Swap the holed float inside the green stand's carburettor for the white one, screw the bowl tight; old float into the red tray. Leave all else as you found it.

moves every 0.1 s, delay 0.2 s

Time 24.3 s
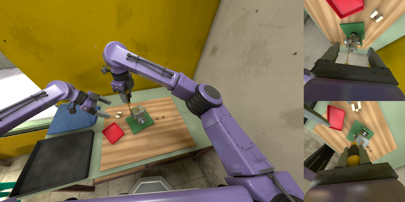C548 R469592338500600500538500593030e544562309 L442611336563576514479500598085e370568253

R500499499500573500500
R500499500500574500500e501476492
R500499500500574500500
R499499500500574500500
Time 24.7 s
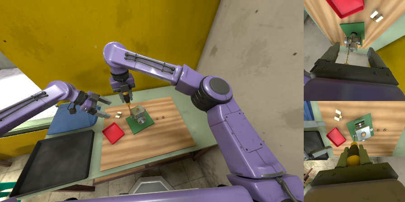C548 R469593337500600500598500517030e546550306 L442612336563576514479500598085e370568253

R499499500500573500500e497477490
R499499500500573500500
R500500500500573500500e495481489
R500500501500574499500
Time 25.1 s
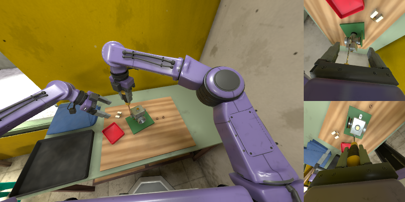C548 R468592337500600500575500434030e545542303 L442611336563576514479500598085e370568253

R500499501500574499500
R500499501500573500500e491481486
R500499500500573500500
R501499500500573500500
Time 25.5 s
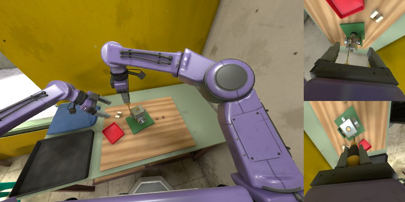C548 R468592338500600500495500400030e542535297 L442611336563576514479500598085e370568253

R501499500500574500500e489485484
R501499501500574500500
R501500500500573500500
R501499500500573500500
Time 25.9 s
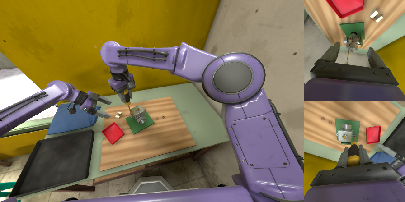C548 R468592338500600500419500442030e538529292 L442611336563576514479500598085e370568253

R501499500500573500500e490491488
R501499500500573500500e495496494
R501500500500573500500e500499499
R502500500500573499500e500499499
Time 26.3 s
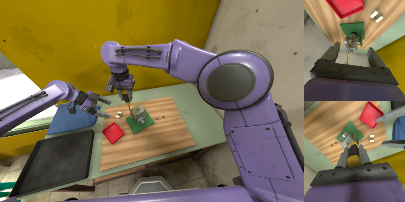C548 R469592338500600500404500527030e535526287 L442611336563576514479500598085e370568253

R501500499500574499500e500499499
R501501499500570500500e500498499
R500503499500549500500
R500504500
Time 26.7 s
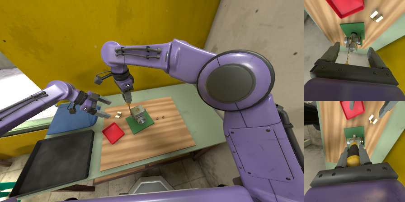C548 R469592338500600499461501592030e534526287 L442611336563576514479500598085e370568253

R500504500500501500500e501502503
R500502500500487500500e505503506
R500501500500466500500
R500501500500446500500
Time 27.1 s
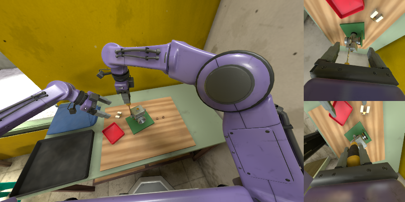C548 R469594338500600500489500599030e535526287 L442612336563576514479500598085e370568253

R500501500500432500500e514513518
R500501501499427500500
R500501501499426500500
R500501501499426500500
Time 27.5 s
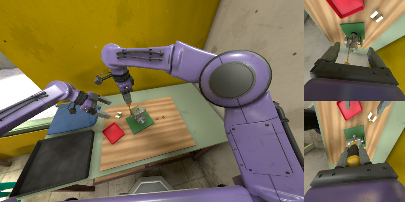C548 R469594338500600501432500573030e539530292 L442612336563576514479500598085e370568253

R500501500499426501500
R500501500499426500500e510518515
R500501500499426500500
R499501500499426500500e508522515
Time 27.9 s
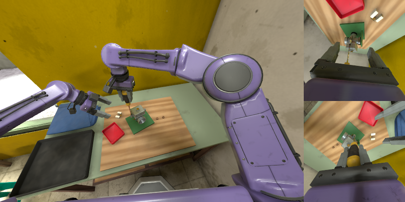C548 R469594338500600500400500492030e542535297 L442611336563576514479500598085e370568253

R500501499499426500500
R500501499500426501500e508524515
R500501499499426501500
R500501499499427500500e504525512
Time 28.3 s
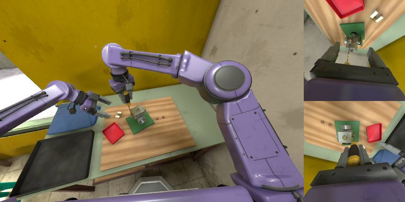C548 R468594338501600500444500417030e544542302 L442611336563576514479500598085e370568253

R500501499499426500500
R500501499500426500500e502525510
R501501499499426501500
R501501499499427501500e501527508
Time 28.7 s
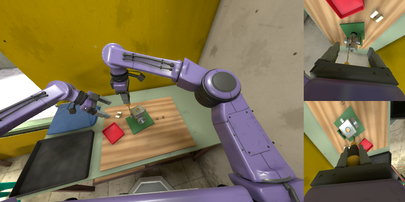C548 R468594337501600500530500405030e545550306 L442612336563576514479500598085e370568253

R501501500499427501500
R501501499499427500500e498528505
R501501499500426500500
R501501499500426500500
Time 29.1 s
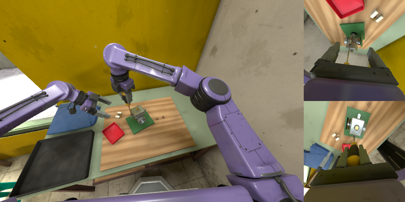C548 R469593337500600500593500464030e545558308 L442611336563576514479500598085e370568253

R501501500499426500500
R501501500499426500500e497509501
R501501501499426500500e499505500
R501501500500426500500e502500500
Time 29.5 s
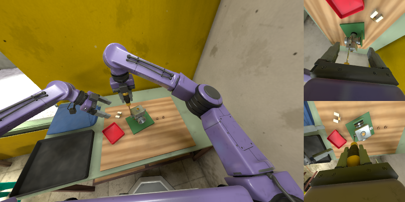C548 R469593337500600500591500541030e544564309 L442611336563576514479500598085e370568253

R501501500500427500500
R500501501500431500500
R500501501499451500500
hold
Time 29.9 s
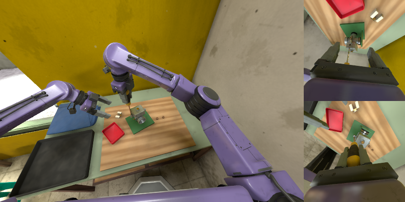C548 R469593338500600500514500599030e543566309 L442611336563576514479500598085e370568253

R500501499500493500500
hold
R500501500
R500501500500501500500
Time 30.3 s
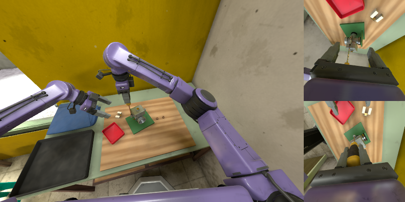C548 R469593338500600500482500598030e542568309 L442611336563576514479500598085e370568253

R500498500500506500500
R500496500500515500500
R500495500500535500500
R500496499500554500500e506480499
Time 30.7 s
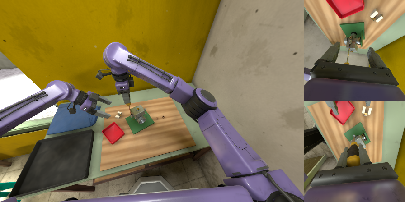C548 R469593338500600500485500599030e542567309 L442611336563576514479500598085e370568253

R500498499500568500500e507477498
R500499498500572500500
R500499499500574500500e505476496
R500499499500574500500
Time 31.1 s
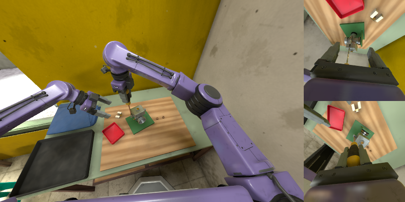C548 R469592337500600500548500588030e544559309 L442611336563576514479500598085e370568253

R500499499500574500500
R500499500500573500500e501475492
R500499500500573500500
R499499500500573500500e498478491
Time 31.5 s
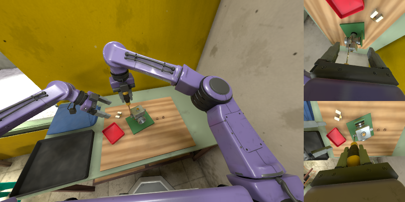C548 R469592337500600500599500517030e546550306 L442612336563576514479500598085e370568253

R499499500500573500500
R499499500500573500500e495479489
R500499501500574500500
R500499501500574499500
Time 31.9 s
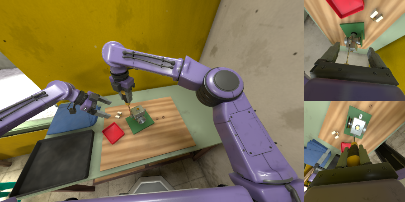C548 R468592337500600500575500434030e545542303 L442612336563576514479500598085e370568253

R500499501500574499500e492480486
R500499500500573500500
R501500500500573500500
R501500501500573500500e490484484
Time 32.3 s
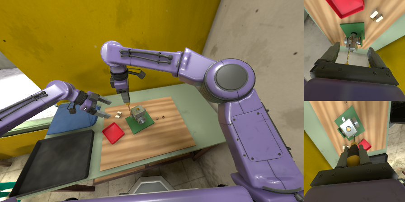C548 R468592338500600500495500400030e542535298 L442611336563576514479500598085e370568253

R501499501500574500500
R500499501500574500500
R501499500500573500500e488487484
R501499500500573500500
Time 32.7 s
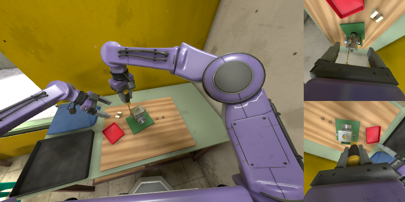C548 R468592338500600500419500442030e538529292 L442611336563576514479500598085e370568253

R501499500500573500500e491492489
R501500500500573500500e494496493
R501500500500573500500e499498498
R501500499500573500500e500499499
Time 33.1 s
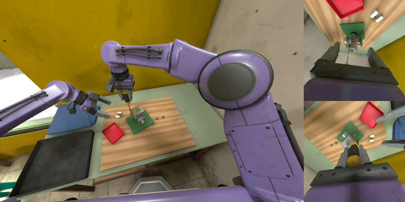C548 R469592338500600500404500527030e535526287 L442611336563576514479500598085e370568253

R501500499500574500500e499498499
R501501499500570500500e499499499
R501502499500549500500
R500504500
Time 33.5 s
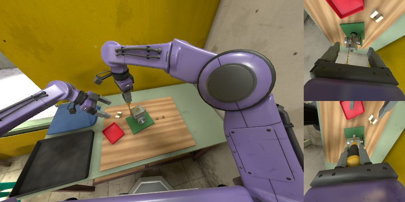C548 R469592338500600500461500592030e535525287 L442611336563576514479500598085e370568253

R500504500500501500500
R500503500500487500500e504504506
R500501500500466500500
R500501500500446500500
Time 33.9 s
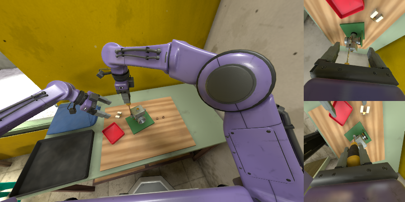C548 R469593338500600500489500599030e535526287 L442611336563576514479500598085e370568253

R500501501499432500500e514513519
R500501501499427500500
R500501501499426500500e514518521
R500501500499425501500
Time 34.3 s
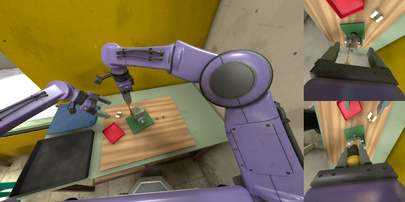C548 R469593338500600500432500573030e539529292 L442611336563576514479500598085e370568253

R500501500499425501500
R500501500499426500500
R499501500500426500500
R499501499500426500500e507520514
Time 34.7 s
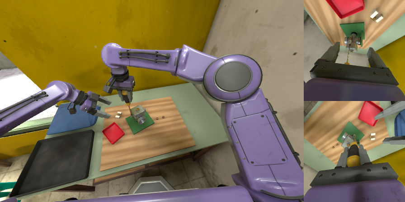C548 R469593338500600500400500492030e542535298 L442612336563576514479500598085e370568253

R500501499499426500500
R500501500499426501500e507524515
R500501500499426501500
R500501499499426501500e504525513
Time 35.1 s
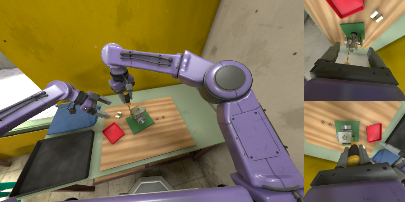C548 R468593338501600500444501417030e544541302 L442611336563576514479500598085e370568253

R500501499500426500500
R500501499500426500500e502527510
R501501499499426500500
R501501499499426501500e500528509
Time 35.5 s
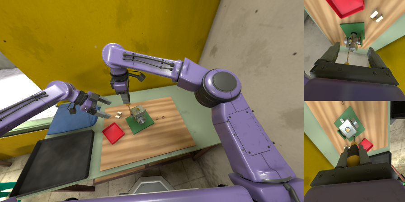C548 R468593337500600500530500405030e545550306 L442612336563576514479500598085e370568253

R501501500499426501500
R501501499499426501500e498527506
R501501499499426500500
R501501499500426500500
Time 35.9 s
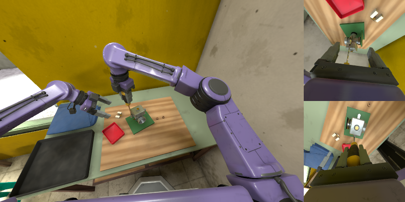C548 R469593337500600500589500454030e545556308 L442611336563576514479500598085e370568253

R501501500500426500500
R501501500499427500500e497511501
R501501501499427500500e499506500
R501501501499427500500e500501500
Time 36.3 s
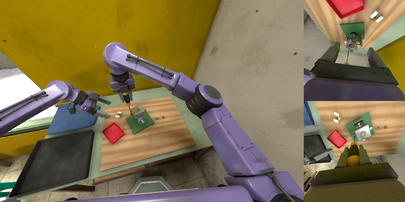C548 R469593337500600500586500551030e544565309 L442611336563576514479500598085e370568253

R500501500500426500500
R500501500500430500500
R500501500500451500500
R500501500500475500500
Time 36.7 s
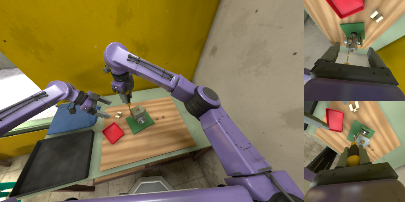C548 R469593338500600500514500599030e543567309 L442611336563576514479500598085e370568253

hold
hold
hold
R500498500499506500500
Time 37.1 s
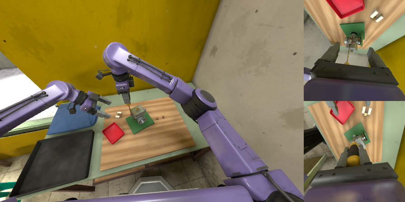C548 R469593338500600500482500598030e542568309 L442611336563576514479500598085e370568253

R500496500499515500500
R501495500500535500500
R501496499500554500500e508479499
R501497499500568500500e506477499
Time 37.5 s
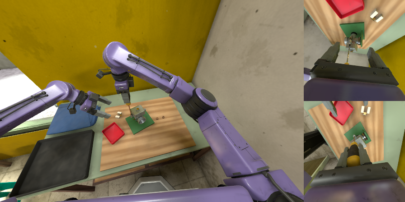C548 R469592338500600499498501600030e543566309 L442611336563576514479500598085e370568253

R500499498500573500500
R500499499500574500500
R499500500500574500500e504474494
R499499500500573500500
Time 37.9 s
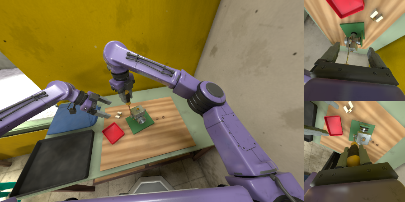C548 R469592337500600500566500575030e544560309 L442612336563576514479500598085e370568253

R499499499500573500500e500478493
R500499500500573500500
R500499500500574500500e499477491
R500499500500574500500
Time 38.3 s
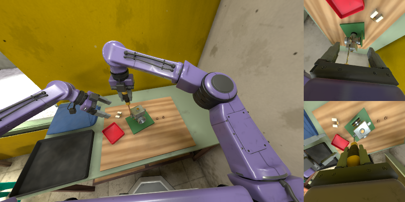C548 R469592337500600500599500484030e546548306 L442611336563576514479500598085e370568253

R499499500500573499500e495479488
R499499500500573499500
R500500501500573500500
R500499501500574500500e493480486
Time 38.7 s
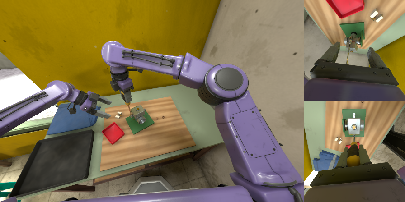C548 R468592337500600500549500413030e544541302 L442611336563576514479500598085e370568253

R501499500500574500500
R500499500500573500500
R501499501500573500500e490484485
R500500501500573500500
